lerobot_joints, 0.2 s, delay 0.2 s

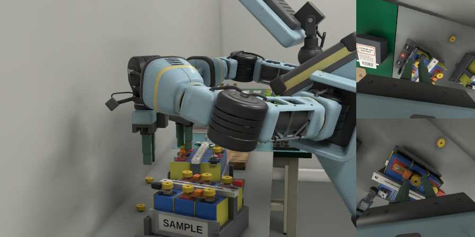R joints 134 8 -97 84 -78 86 19, 515 19 142, 0 0 -100, 82 -57 0, 33. L joints 138 73 -89 109 99 -103 48, 456 404 203, 0 0 -100, 18 -98 0, 16. Torso joints 330. Base. Camera -34 1432 511, 37 -91 -18, -93 -37 -2
{"right_j1.pos": 133.7, "right_j2.pos": 8.0, "right_j3.pos": -97.0, "right_j4.pos": 83.5, "right_j5.pos": -78.0, "right_j6.pos": 86.0, "right_j7.pos": 19.0, "right_grip.pos": 30, "left_j1.pos": 137.6, "left_j2.pos": 72.8, "left_j3.pos": -89.3, "left_j4.pos": 108.8, "left_j5.pos": 99.4, "left_j6.pos": -102.8, "left_j7.pos": 47.7, "left_grip.pos": 14, "t1.pos": 330.5, "forward.pos": 0.0, "left.pos": 0.0, "turn_left.pos": 0.0}

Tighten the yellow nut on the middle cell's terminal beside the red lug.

{"right_j1.pos": 132.1, "right_j2.pos": 8.1, "right_j3.pos": -94.9, "right_j4.pos": 83.6, "right_j5.pos": -79.9, "right_j6.pos": 87.8, "right_j7.pos": -32.4, "right_grip.pos": 30, "left_j1.pos": 137.6, "left_j2.pos": 72.8, "left_j3.pos": -89.3, "left_j4.pos": 108.8, "left_j5.pos": 99.4, "left_j6.pos": -102.8, "left_j7.pos": 47.7, "left_grip.pos": 14, "t1.pos": 330.5, "forward.pos": -0.1, "left.pos": 0.0, "turn_left.pos": 0.0}
